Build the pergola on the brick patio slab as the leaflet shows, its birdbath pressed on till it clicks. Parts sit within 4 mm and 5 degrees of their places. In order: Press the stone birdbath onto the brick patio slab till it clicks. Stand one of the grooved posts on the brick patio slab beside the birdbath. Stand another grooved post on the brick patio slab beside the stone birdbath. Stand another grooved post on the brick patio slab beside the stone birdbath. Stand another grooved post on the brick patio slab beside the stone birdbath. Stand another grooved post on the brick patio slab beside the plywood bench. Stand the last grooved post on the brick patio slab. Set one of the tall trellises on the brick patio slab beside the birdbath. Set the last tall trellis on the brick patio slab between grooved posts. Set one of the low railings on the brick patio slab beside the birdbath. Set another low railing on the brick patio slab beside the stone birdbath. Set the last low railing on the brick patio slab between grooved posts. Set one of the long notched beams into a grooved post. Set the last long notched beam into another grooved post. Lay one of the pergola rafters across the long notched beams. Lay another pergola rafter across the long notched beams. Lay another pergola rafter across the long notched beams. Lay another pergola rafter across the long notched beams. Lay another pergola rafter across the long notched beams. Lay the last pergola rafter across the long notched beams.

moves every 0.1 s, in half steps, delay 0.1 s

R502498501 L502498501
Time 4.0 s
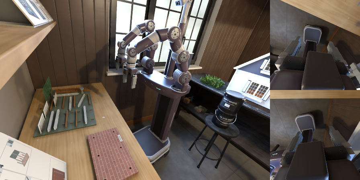C528 R478594514501600500438500578094e528494536 L500593447501600499438501579094e559503459

R502494501 L502494501
R503486499e500486500 L503486499e500486500
R503472499e500472500 L504472500e500472500
R503460499e500460500 L504460500e500460500
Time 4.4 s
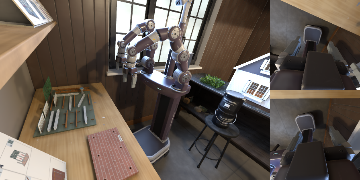C528 R478592514501600500438501578094e528494536 L499591447501600499438501579094e559502459

R504450502e504456502 L502450501e502456501
R504444502e507454503 L502444501e504454502
R502448501e504454502 L502448501e504454502
R503454499e500456500 L504454500e500456500
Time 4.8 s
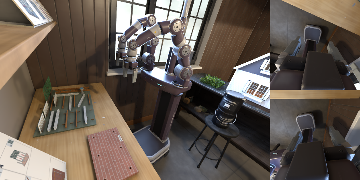C528 R478581514501600500438500578094e529482536 L500580448500600499438501579094e559490459

R503456499e498456499 L503456499e500456500
R503456499e500456500 L502456501e500458500
R504456502e500456500 L502456501e500458500
R504456502e500456500 L502456501e500458500
